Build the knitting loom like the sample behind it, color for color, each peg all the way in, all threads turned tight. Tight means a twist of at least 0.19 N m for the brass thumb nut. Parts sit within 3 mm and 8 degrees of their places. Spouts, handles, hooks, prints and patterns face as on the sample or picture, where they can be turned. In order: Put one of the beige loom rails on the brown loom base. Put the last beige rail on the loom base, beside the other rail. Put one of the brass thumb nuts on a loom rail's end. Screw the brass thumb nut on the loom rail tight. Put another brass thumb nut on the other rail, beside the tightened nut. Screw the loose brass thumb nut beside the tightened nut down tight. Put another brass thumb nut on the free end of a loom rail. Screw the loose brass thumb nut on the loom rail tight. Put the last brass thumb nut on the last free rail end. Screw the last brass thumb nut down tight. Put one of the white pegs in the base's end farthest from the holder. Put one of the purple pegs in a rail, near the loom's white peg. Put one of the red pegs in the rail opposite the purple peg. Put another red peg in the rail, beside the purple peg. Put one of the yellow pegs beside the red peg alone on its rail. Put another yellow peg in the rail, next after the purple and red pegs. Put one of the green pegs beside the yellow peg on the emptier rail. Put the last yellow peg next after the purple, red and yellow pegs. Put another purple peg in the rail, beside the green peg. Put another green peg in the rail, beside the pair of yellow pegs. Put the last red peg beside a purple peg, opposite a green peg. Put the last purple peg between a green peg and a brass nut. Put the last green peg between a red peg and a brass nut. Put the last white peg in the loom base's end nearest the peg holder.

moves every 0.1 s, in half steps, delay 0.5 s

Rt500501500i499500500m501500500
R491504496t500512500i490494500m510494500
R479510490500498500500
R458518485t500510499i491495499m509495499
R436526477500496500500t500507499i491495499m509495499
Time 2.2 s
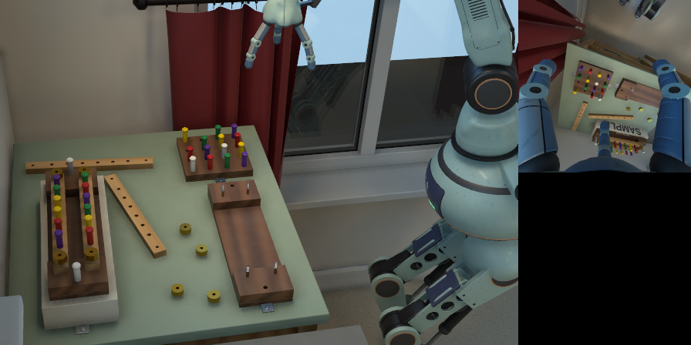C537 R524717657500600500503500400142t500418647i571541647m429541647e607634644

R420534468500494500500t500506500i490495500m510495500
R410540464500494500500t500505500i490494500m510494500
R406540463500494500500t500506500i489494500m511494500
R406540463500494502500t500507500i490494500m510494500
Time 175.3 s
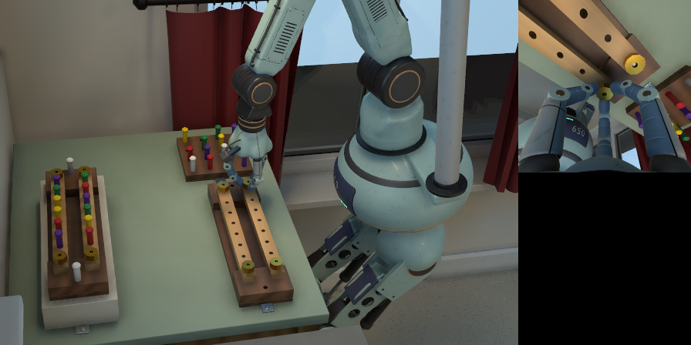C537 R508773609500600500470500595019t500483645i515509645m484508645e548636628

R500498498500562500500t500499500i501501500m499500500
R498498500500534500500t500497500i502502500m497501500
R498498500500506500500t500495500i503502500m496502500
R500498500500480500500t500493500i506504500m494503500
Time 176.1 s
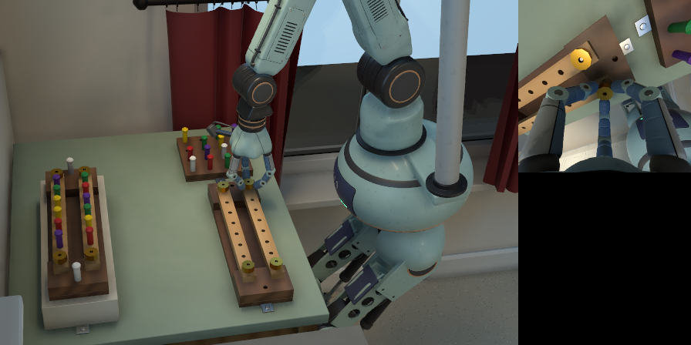C537 R508773609499600500575500566024t500481646i517510646m482510646e548636628

R500498500500396500500
R500500500500396500500
R500500500500398500500
R498500500500396500500
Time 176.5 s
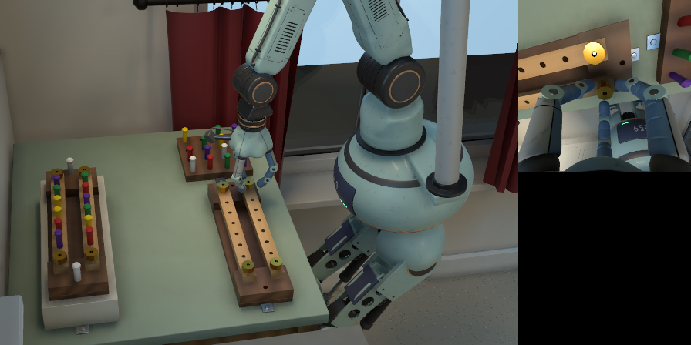C537 R509773609499600500543500590037t500474647i523513646m477513646e548636628

R500500500500396500500
R500500500500396500500
R500500500500398500500
R500500500502396500500
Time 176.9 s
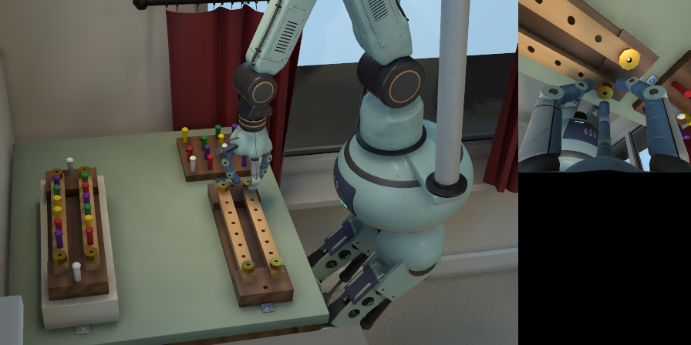C537 R509773609499600500468500595038t500473647i523513647m477513647e548635628

R500500500502396500500
R500500500500396500500
R500500500500398500500
R500500500500398500500
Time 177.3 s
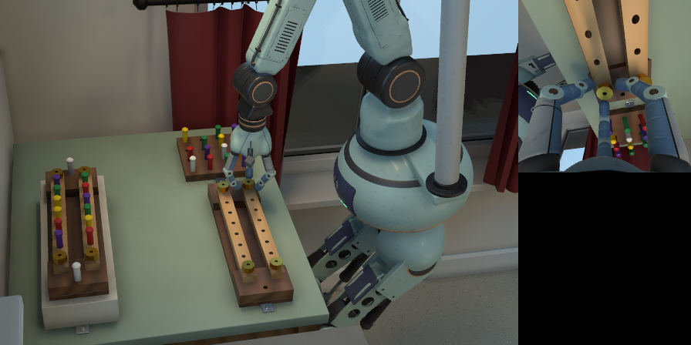C537 R509773609499600500416500554038t500473647i523513647m477513647e548635628

R500500500500396498500
R500500500500396498500
R500500500500396500500
R500500500500396500500
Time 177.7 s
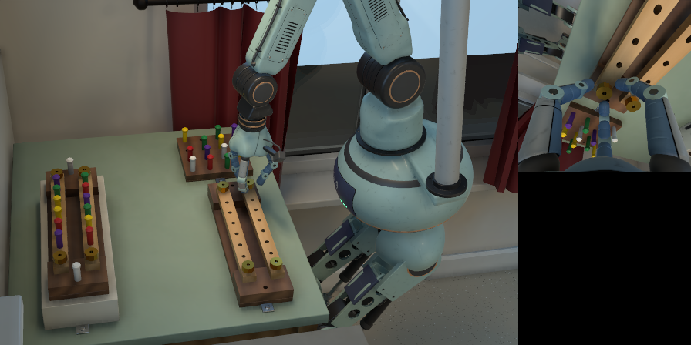C537 R509773609499600500405499469038t500473647i523513647m477513647e548635628

R500500500500396500500
R500500500500396500500
R500500500500398500500
R500502500500398500500
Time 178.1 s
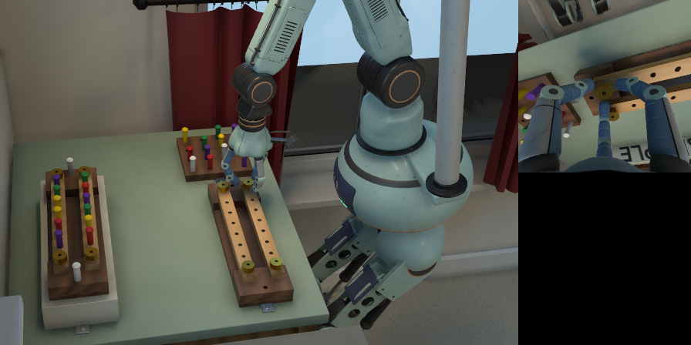C537 R509773609500600500453500412038t500473647i523513647m477513647e548635628

R500502500500396500500
R500500500500396502500
R500500500500398502500t500506500i495497500m505497500
R500502500500396500500t500502499i497498499m503499499
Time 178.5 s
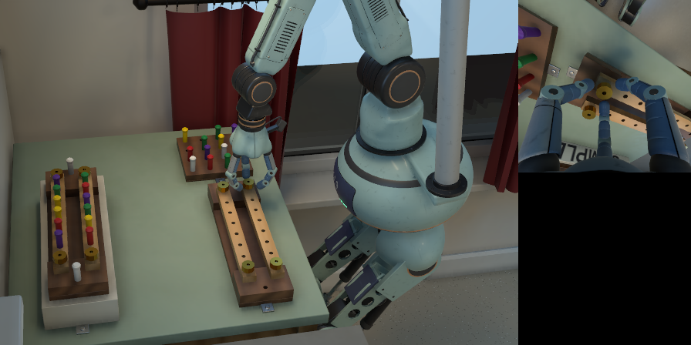C537 R509773609500600500529500404038t500473647i523513647m477513647e548635628

R500502500502400500500t500509497i489494496m511494496
R500500500500416500500t500505500i496498500m504498500
R500500500500436500500t500502501
R498500500500466500500t500498501i500499500m499501501
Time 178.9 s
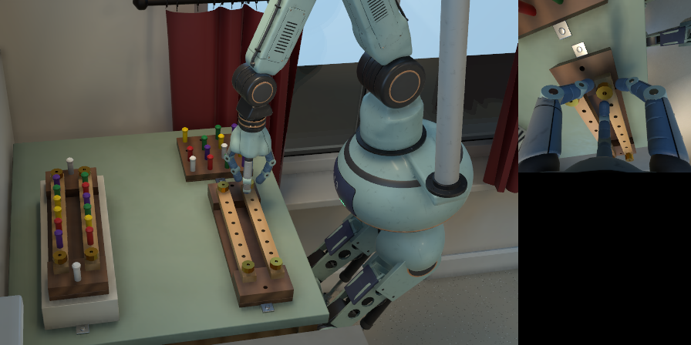C537 R508773609499600500587501451038t500474647i523513647m477513647e548636628

R500500500t500506496i490493494m509495495
Rt500513493i482489489m517490489
Ri484490490m516491491
R500498500500504500500t500509496i486492492m513493493
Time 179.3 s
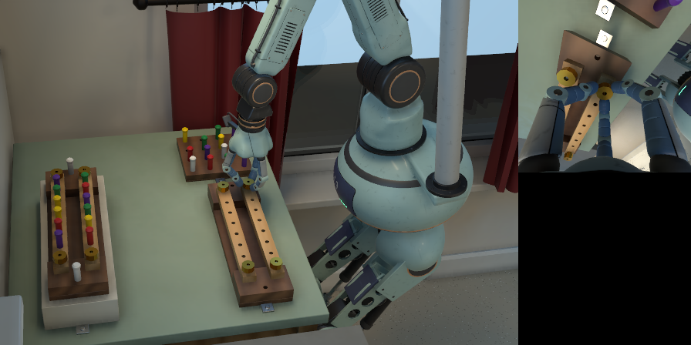C537 R509773609499600500599500511023t500481645i517510645m483509645e548636628

R500498500500522500500i486493493
R500498500500544500500
R500498500500570500500
R500498500500592500500
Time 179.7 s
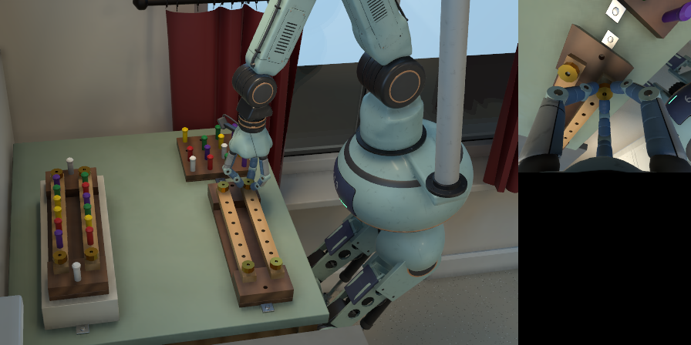C537 R509773609500600500597500526020t500482645i516509645m485508645e548636628

R500498500500602500500t500510496i485493492m513492493
R500498500500606500500t500512494i482491490m515491491
R500498500500604500500t500514493i480490488m518489489
R500498500500604500500i479490487m519489488
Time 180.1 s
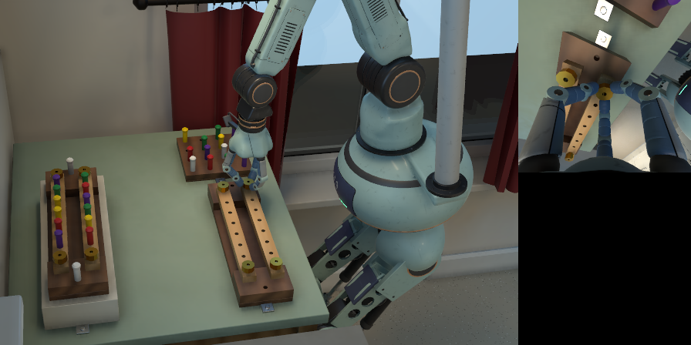C537 R509773609500600500600500503020t500482645i516509645m485509645e548636628

R500498500500604500500t500514493
R500498500500604500500
R500498500500604500500
R500498500500604500500
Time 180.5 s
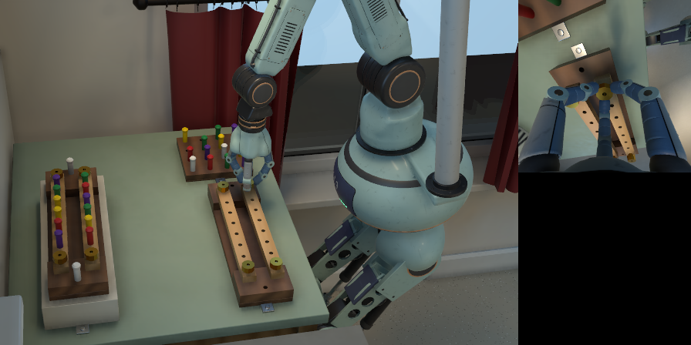C537 R509773609500600500575500434020t500482645i516509645m485509645e548636628

R500498500500604500500
R500498500500604500500
R500498500500604500500
R500498500500604502500
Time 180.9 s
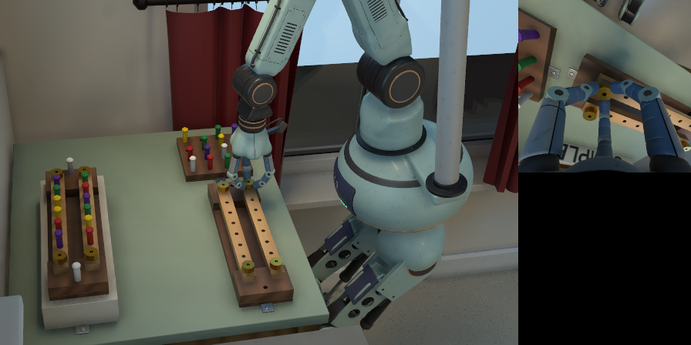C537 R509773609500600500507500400019t500482645i515509645m485509645e548636628

R500498500500604502500
R500498500498604500500
R500498500498606500500
R500498500500604500500
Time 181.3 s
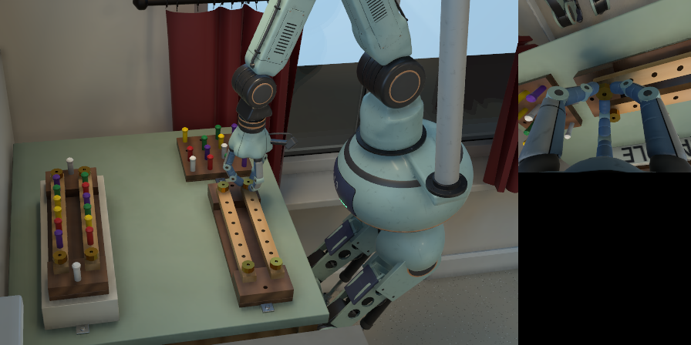C537 R509773609500600500435500424019t500482645i515509645m485509645e547636628

R500498500500602500500
R500498500500602500500
R500498500500604500500
R500498500500604500500
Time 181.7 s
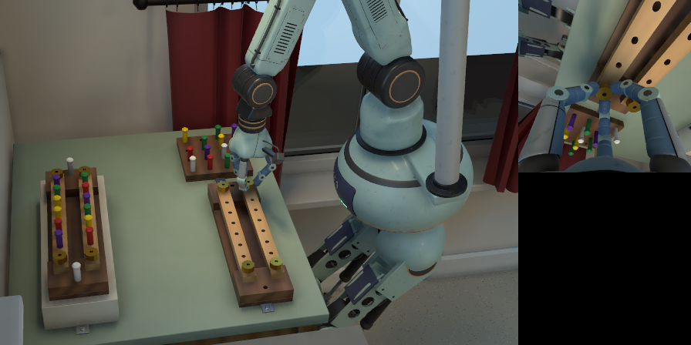C537 R508773609500600500402500482019t500482645i515509645m485508645e547636628

R500498500500604502500
R500498500500604502500
R500498500500602500500
R500498500500604500500
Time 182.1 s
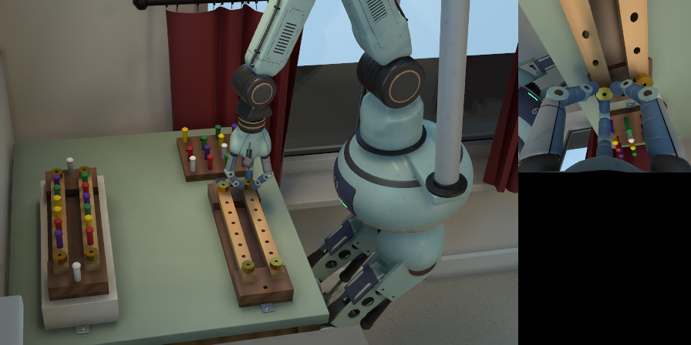C537 R508773609500600500423500564019t500482645i515509645m485509645e547636628

R500498500500604500500
R500498500500600500500t500511495i484493492m515491492
R500498500500584500500t500504499i494497498m505497498
R500498500500562500500t500499500i501500500m499500500
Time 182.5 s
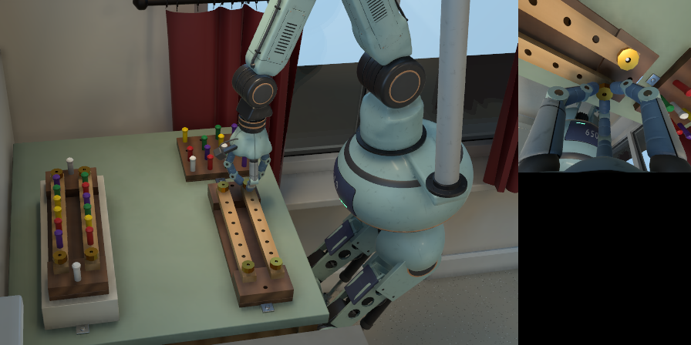C537 R508774609499600500490500599019t500482645i515509645m485509645e547636628

R500498500500532500500t500497500i503501500m497501500
R500498500500506500500t500496499i503502499m497502499
R500498498500480500500t500497500
R500500500500458500500i502502500m498501500
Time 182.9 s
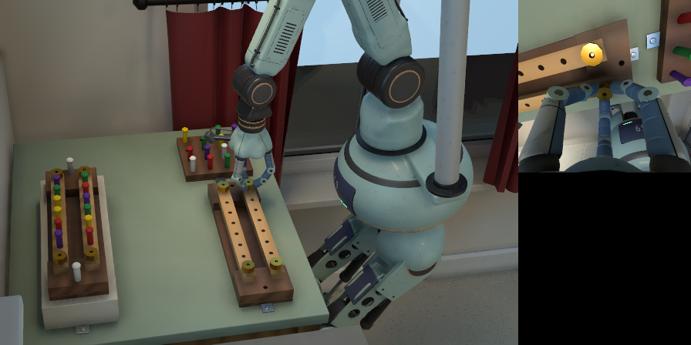C537 R508774609500600500560500580020t500482645i515509645m485509645e547636628

R500500500500430500500t500497501i503502501m497502501
R500500500500408500500t500496501i503502501m496502501
R500498500500398500500i503502501m497502501
R500498500500396500500t500498501i502501501m498501501
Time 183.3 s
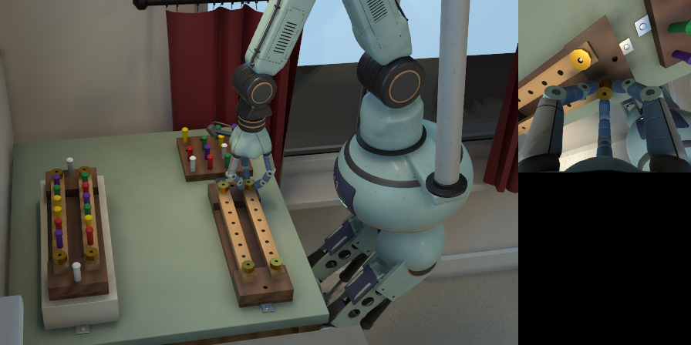C537 R508773609500600500574500568027t500479645i519510645m482510645e548636628

R500500500500396500500t500499501
R500500500500396500500
R500500500500398500500
R500500500500398500500
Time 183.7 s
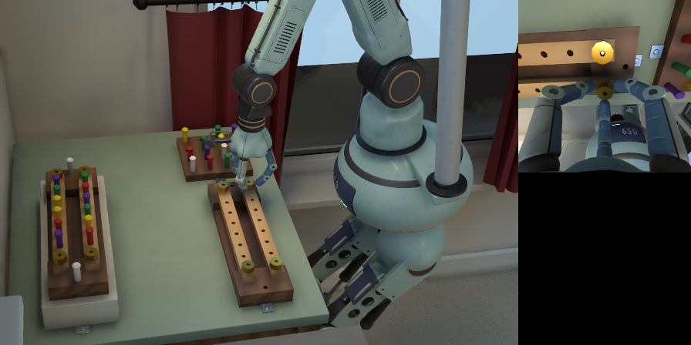C537 R508773609500600500526500597034t500475646i521512646m479512645e548636628

R500500500500396500500
R500500500500396500500
R500500500500396500500
R500500500500396500500
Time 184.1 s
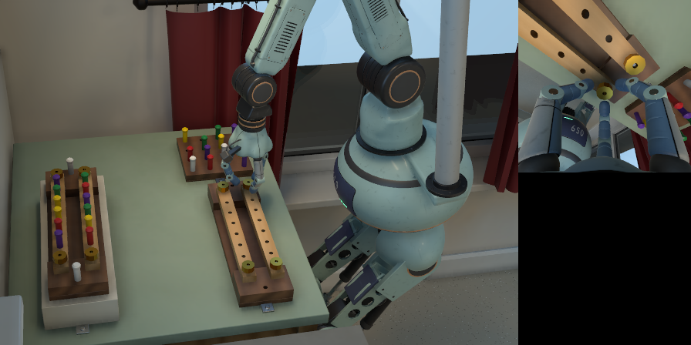C537 R508773609500600500451500587037t500473647i523513646m477513646e548636628

R500500500500396500500
R500500500500396500500
R500500500502398500500
R500500500502394500500
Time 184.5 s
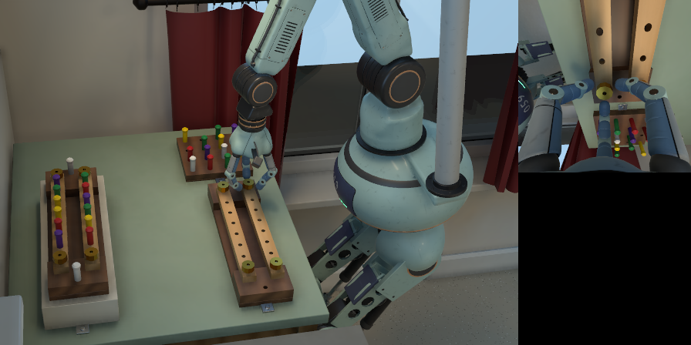C537 R508773609499600500404499528037t500473647i523513646m477513646e548636628

R500500500500396500500
R500500500500396498500
R500500500500398500500
R500500500500396500500
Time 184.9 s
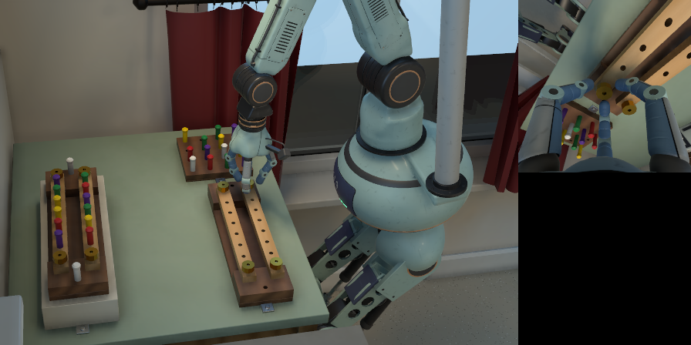C537 R508773609499600500412499453037t500473647i523513646m477513646e548636628

R500500500500396500500
R500500500500396500500
R500502500500394500500
R500502500502396500500
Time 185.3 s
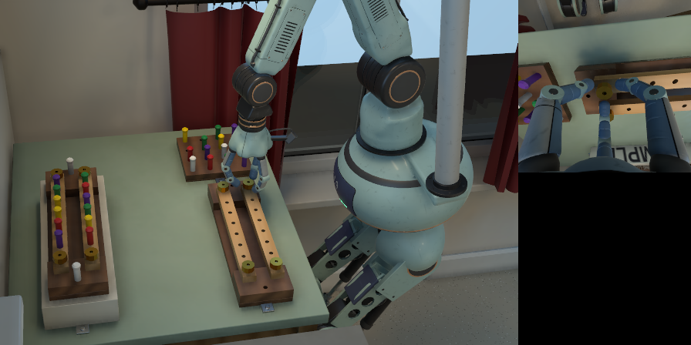C537 R509773609500600500470500405037t500473647i523513646m477513646e548636628

R500500500502396500500
R500500500500396500500t500506500i495497500m504498501
R500502500500398500500t500503500i498499500m501499500
R500502500500400500500t500508497i490494496m510494496
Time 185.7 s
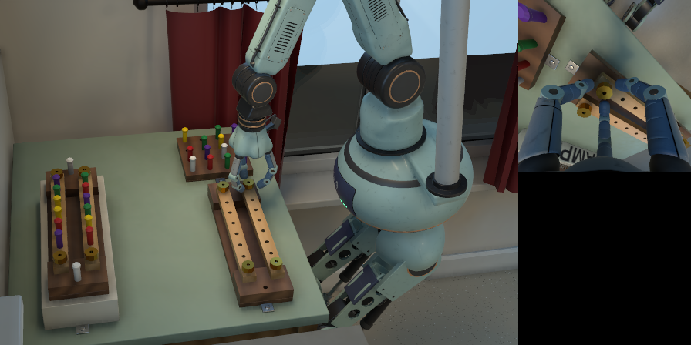C537 R509773609500600500545500411037t500473647i523513646m477513646e548636628

R500500500500416500500t500505500i496498500m505497500
R500500500500438500500m503499501
R500500500500466500500t500499501i501500501m498501501
R500500500500488500500t500506496i491495495m509495495
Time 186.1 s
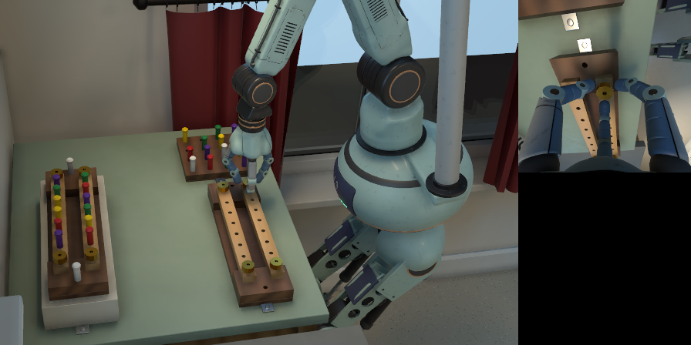C537 R508773609500600500595500468033t500476647i521512647m479512647e548636628

Rt500514492i483490489m517490489
Rt500517491i479488487m521488487
R500498500500504500500t500512494i484490491m516491491
R500498500500522500500t500509496i487492493m512494494
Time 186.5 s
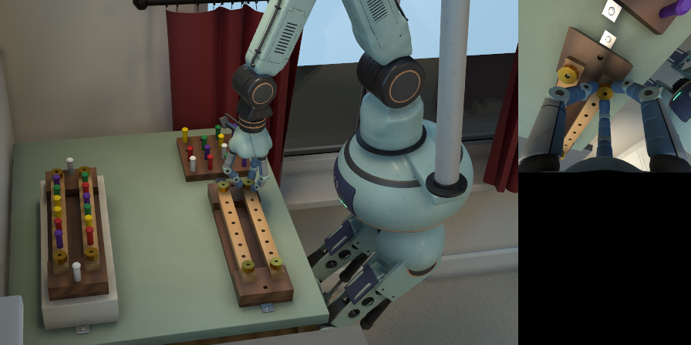C537 R508773609499600500598501520023t500481647i517510646m483509646e548636628

R500498500500546500500
R500498500500574500500
R500498500500596500500
R500498500500604500500t500511495i485493492m513492493
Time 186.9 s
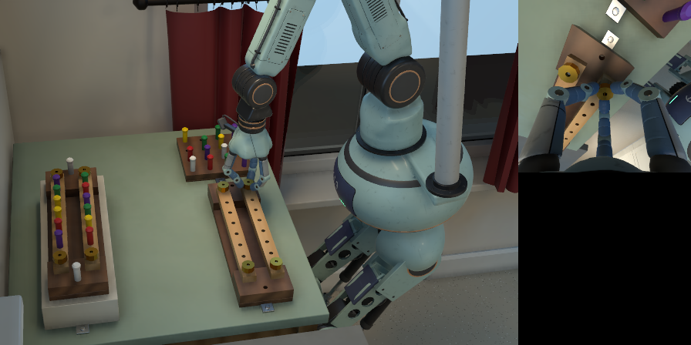C537 R508774609499600500597501525019t500482645i515509645m485508644e547636628

R500498500500608500500t500513494i483491491m515491491
R500498500500608500500t500514493i481490489m518490490
R500498500500608500500t500515492i480489488m519490489
R502498500500608500500
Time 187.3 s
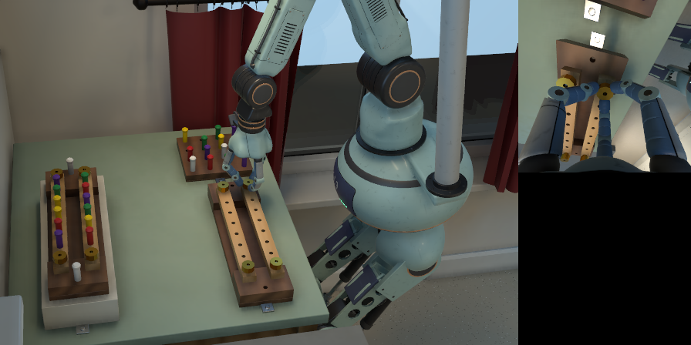C537 R508773609500600500599501484020t500482645i516509645m485509645e547636628

R502498500500608502500
R502498500500606500500
R502498500500608500500
R500498500500610500500
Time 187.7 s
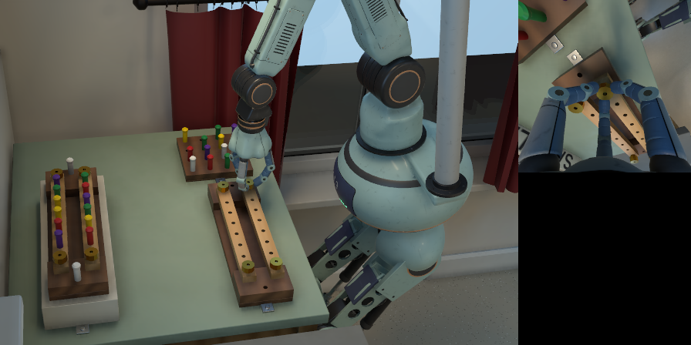C537 R508774609500600500557500418019t500482645i516509645m485508645e547636628

R500498500500608500500
R500498500498608500500
R500498498500608502500
R500498498500608500500
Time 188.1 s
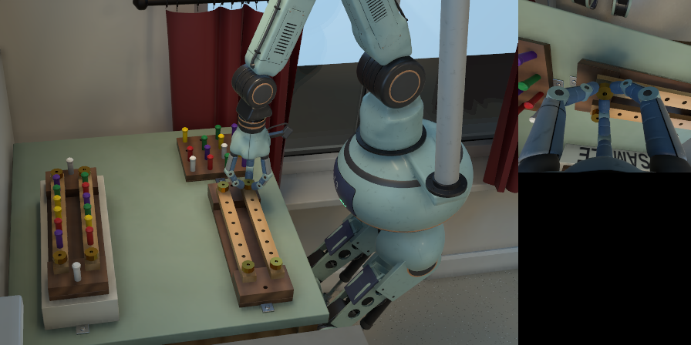C537 R508774609500600500480500402019t500482645i515508645m485508645e547636628

R500498498500606500500t500511495i485492492m514492492
R500498498500586500500t500504499i495497498m505497498
R500498498500562500500t500499500i501500500m499501500
R500498500500534500500t500497500i503501500m498502500
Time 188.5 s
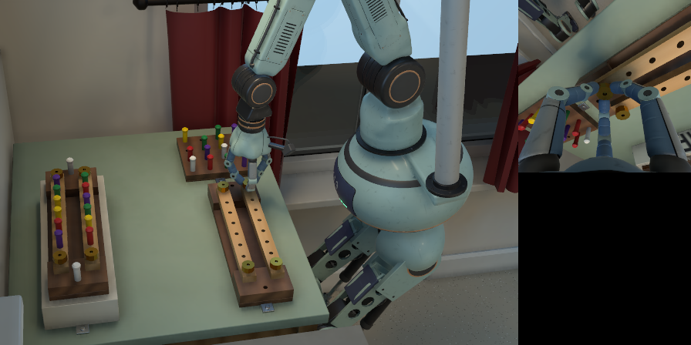C537 R508774609500600500416500446019t500482645i516509645m485508645e547636628

R500500500500508502500t500495500i504502500m497502500
R500500500500480500500
R500498500500456500500t500498500i503502500m497502500
R500498500500430500500t500498500i503502500m497502500
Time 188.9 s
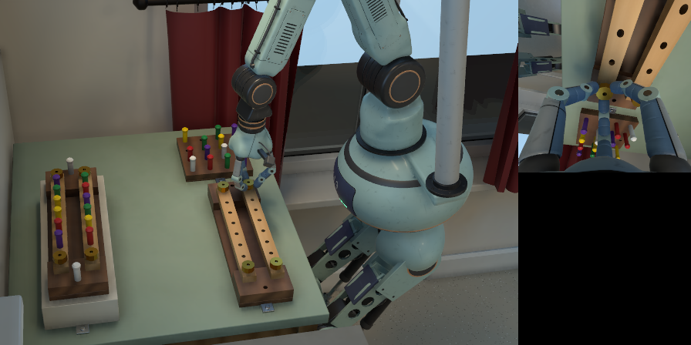C537 R509774609500600500400500507020t500482646i515509645m484508645e547636628

R500500500500410500500t500498501i503502501m497502501
R500500500500402500500t500497501i502502501m497502501
R500500500500400500500
R500498500500400498500
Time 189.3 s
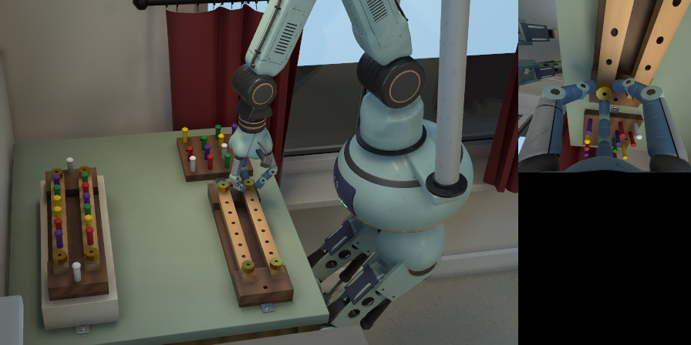C537 R508773609500600500401500512029t500476646i520511645m481510646e547636628

R500500500500398498500i501501500
R500500500500400500500
R500500500500400500500
R500500500500400500500
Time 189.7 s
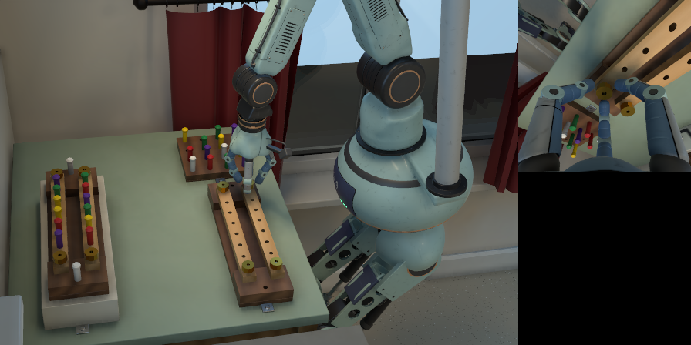C537 R508773609499600500414499448036t500474647i522513646m478512646e548636628

R500502500500400500500
R500502500500398500500
R500500500500398500500t500506500i496497500m505498500
R500500500500398500500t500503500i499499500m502499500
